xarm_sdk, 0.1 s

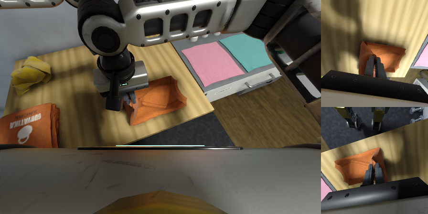R 274 92 1026, -2 5 -100, -31 95 6, 6. L 432 146 1027, 5 -13 -99, 31 -94 14, 7. Base. Head 0 64. Camera 102 0 1330, 44 0 -90, 0 -100 0
right.set_servo_cartesian([273.9, 92.2, 1025.7, 176.8, 0.0, -162.0])
right.set_gripper_position(47)
left.set_servo_cartesian([431.7, 145.8, 1026.7, 172.1, -0.2, 18.1])
left.set_gripper_position(51)
base.move(0.0, 0.0, 0.0)
head.move(-0.1, 64.1)

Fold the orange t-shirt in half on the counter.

right.set_servo_cartesian([269.9, 103.8, 1025.7, 176.9, 0.0, -159.8])
right.set_gripper_position(53)
left.set_servo_cartesian([425.8, 163.3, 1026.6, 172.1, -0.1, 20.0])
left.set_gripper_position(57)
base.move(0.0, 0.0, -2.0)
